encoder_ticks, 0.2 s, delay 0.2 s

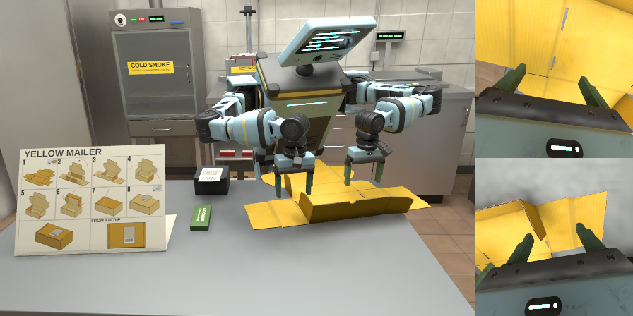R joints 117 35 -79 87 -94 98 -127, 575 -199 95, 0 0 -100, -2 -100 0, 84. L joints 125 27 -96 102 -88 84 -105, 495 82 61, 1 -2 -100, -1 -100 2, 104. Torso joints 349. Base. Camera 1451 -527 583, -91 16 -37, 19 98 -4
3376,2446,1144,3042,977,3160,605,84,3468,2350,950,3207,1045,2999,851,104,349,0,0,2048

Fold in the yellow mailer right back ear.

3307,2447,1114,3038,923,3088,599,100,3474,2535,960,3392,1052,2966,839,45,349,0,0,2048
